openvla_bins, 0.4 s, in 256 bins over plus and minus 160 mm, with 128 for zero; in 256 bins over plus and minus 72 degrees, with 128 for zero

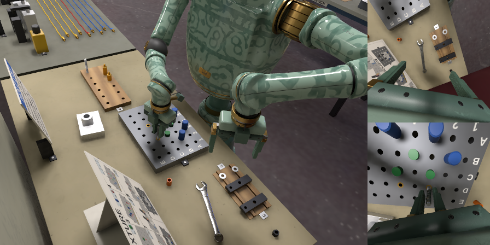R -94 36 1041, -11 71 69, 78 50 -39, 20. L 136 77 770, -9 71 70, 99 13 -1, 110. Base. Camera 1681, 10 -71 -69

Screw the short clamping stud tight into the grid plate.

128 128 128 137 67 70 47 128 128 128 128 128 128 255 128 128 128
